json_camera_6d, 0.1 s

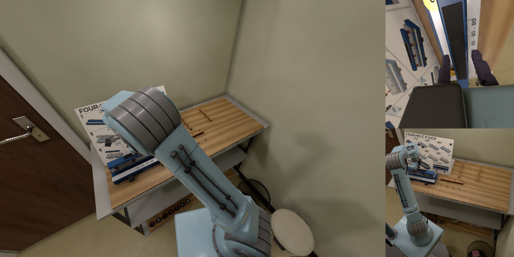R -260 91 648, 8 68 73, 52 60 -61, 38. Head -12 45. Camera 642, 0 -71 -71
{"arm": {"position": [-0.260, 0.091, 0.648], "rotation": [0.848, -0.430, 0.309, 0.524, 0.598, -0.606], "gripper": 0.038}, "head": [-0.203, 0.785]}

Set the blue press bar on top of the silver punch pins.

{"arm": {"position": [-0.247, 0.068, 0.627], "rotation": [0.848, -0.431, 0.309, 0.525, 0.598, -0.606], "gripper": 0.038}, "head": [-0.202, 0.786]}
